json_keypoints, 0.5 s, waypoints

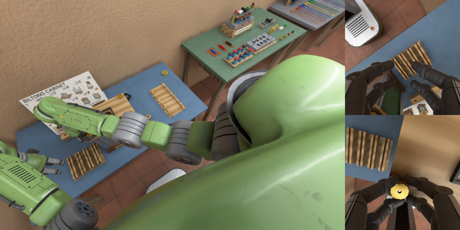R 521 179 1013, 0 -1 -100, 31 -95 0, 9, tips 19 -13 146, 18 12 146, -18 14 146, -18 -4 143. L 432 346 1055, 0 0 -100, 56 83 0, 28, tips 18 22 147, 18 -22 147, -18 -22 147, -18 22 147. Base. Camera 87 -36 1673, 39 -27 -88, -56 -83 0
{"right": {"points": [521.3, 179.3, 1132.7, 516.7, 192.7, 1012.7, 525.9, 164.8, 1012.8], "thumb": [19.4, -13.0, 145.5], "index": [18.4, 12.5, 145.7], "middle": [-18.4, 13.6, 145.7], "ring": [-18.4, -4.2, 143.4]}, "left": {"points": [432.3, 345.0, 1175.3, 445.4, 365.4, 1055.4, 418.7, 325.8, 1055.2], "thumb": [18.1, 22.1, 146.5], "index": [18.4, -21.7, 146.7], "middle": [-18.4, -22.1, 146.8], "ring": [-18.4, 21.8, 146.7]}, "base": [0.0, 0.0, 0.000]}

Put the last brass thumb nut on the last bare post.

{"right": {"points": [521.6, 182.4, 1135.2, 514.9, 202.1, 1015.1, 528.1, 161.8, 1015.2], "thumb": [18.5, -18.9, 146.5], "index": [18.4, 19.9, 146.9], "middle": [-18.4, 19.9, 146.9], "ring": [-18.4, -19.7, 147.1]}, "left": {"points": [432.4, 346.3, 1174.7, 445.5, 366.5, 1054.8, 419.0, 327.1, 1054.6], "thumb": [18.1, 22.2, 146.5], "index": [18.4, -21.8, 146.7], "middle": [-18.4, -22.3, 146.7], "ring": [-18.4, 22.4, 146.7]}}
